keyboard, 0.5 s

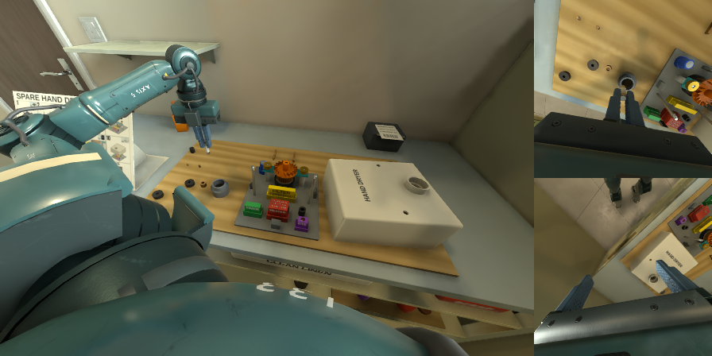R 347 50 92, 0 100 0, -74 0 67, 110. L -187 291 468, 0 100 1, 100 0 -3, 10. Base. Head 42 43. Camera 485, 0 68 73, 100 0 0

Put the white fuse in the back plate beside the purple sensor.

L> d110 r15 s50 x3
